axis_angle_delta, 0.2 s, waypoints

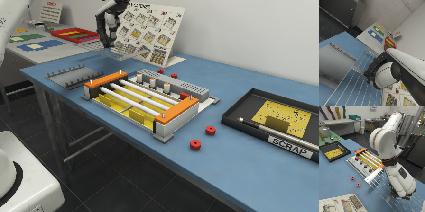R 697 358 128, 1 4 -100, 2 100 4, 11, tips 22 50 176, 33 82 178, 9 82 177, -14 61 79, -31 59 72. Base. Camera 77 -471 380, 66 55 -50, 65 -76 1

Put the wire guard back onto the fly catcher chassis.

position: -2.2 -4.7 0.3; rotation: -0.39 0.91 0.13 0.5; gripper: 0.0; thumb: 0.2 1.9 -0.6; index: -0.2 -1.0 -0.3; middle: -0.1 -0.8 -0.4; ring: 0.0 0.0 0.0; little: 0.1 0.0 0.0
base: 0.0 0.0 0.0
